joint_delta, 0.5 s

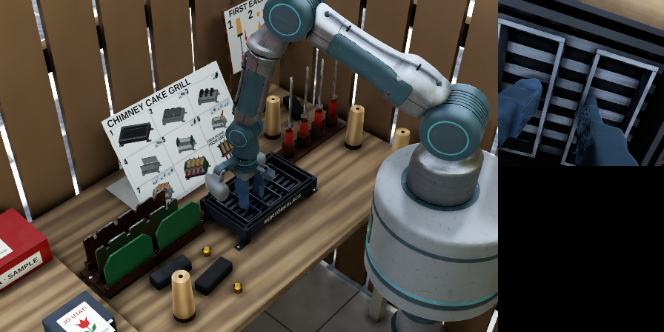R joints 4 59 108 0 12 17, 519 -32 53, 0 0 -100, 36 93 0, 41. Torso joints 318. Base. Camera -3 1202 1325, 29 -70 -65, -92 -38 0

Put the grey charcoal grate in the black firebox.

R494475512491515523515 B500500500
